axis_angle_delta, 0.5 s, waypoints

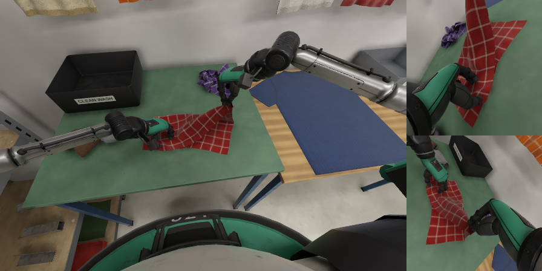R 457 -146 1050, 0 0 -100, 77 64 0, 0, tips 15 41 125, 24 49 125, 6 53 126, -10 43 57, -21 41 52. L 444 88 882, 0 0 -100, -71 71 0, 38, tips 15 -21 124, 24 -73 126, 7 -73 126, -9 -40 65, -21 -39 59. Base. Head -9 54. Camera 81 -11 1424, 56 -9 -83, -15 -99 0

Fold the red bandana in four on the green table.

right position: 0.0 0.1 0.0; rotation: 0.04 0.20 -0.98 0.5; thumb: 0.1 1.0 -0.3; index: -0.1 -0.4 -0.1; middle: 0.0 -0.4 -0.2; ring: 0.0 0.0 0.0; little: 0.1 -0.1 0.1
left position: 0.0 0.0 -0.4; rotation: -0.05 -0.01 -1.00 0.3; gripper: 3.7; thumb: 0.0 0.0 0.0; index: 0.0 0.0 0.0; middle: 0.0 0.1 0.0; ring: 0.0 0.0 0.0; little: 0.0 0.0 -0.1
base: -0.1 0.0 0.0
